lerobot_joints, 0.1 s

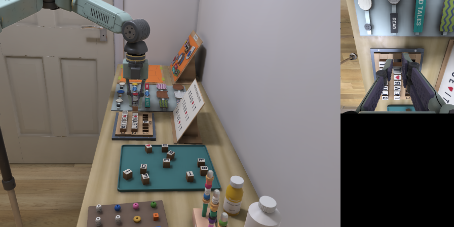R joints -97 104 101 110 81 75 -123, 568 321 65, 0 0 -100, 93 38 0, 18. Torso joints 610. Base. Camera 942 -554 493, -24 86 -44, 95 30 6
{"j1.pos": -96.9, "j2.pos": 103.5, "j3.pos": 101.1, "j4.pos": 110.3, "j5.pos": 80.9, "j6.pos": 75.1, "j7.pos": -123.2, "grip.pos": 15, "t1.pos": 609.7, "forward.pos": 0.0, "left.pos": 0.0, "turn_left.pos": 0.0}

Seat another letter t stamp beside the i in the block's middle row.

{"j1.pos": -96.4, "j2.pos": 102.8, "j3.pos": 102.1, "j4.pos": 110.1, "j5.pos": 81.8, "j6.pos": 74.5, "j7.pos": -123.3, "grip.pos": 8, "t1.pos": 609.7, "forward.pos": -0.1, "left.pos": -0.1, "turn_left.pos": 0.0}
